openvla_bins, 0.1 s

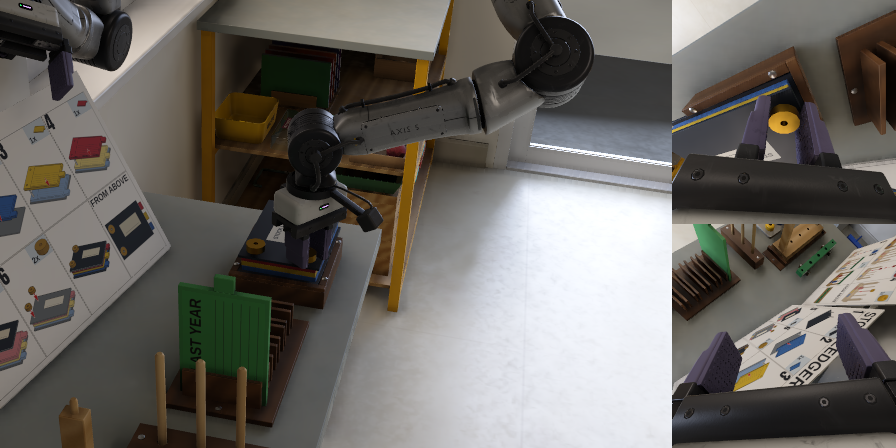R -385 -181 1145, 24 90 -36, -70 -10 -71, 94. L -41 39 1330, -7 86 51, -73 31 -61, 28. Base. Camera 794, 7 -86 -51

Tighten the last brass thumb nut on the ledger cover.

128 128 128 128 128 128 255 128 128 127 128 129 129 0 128 128 128
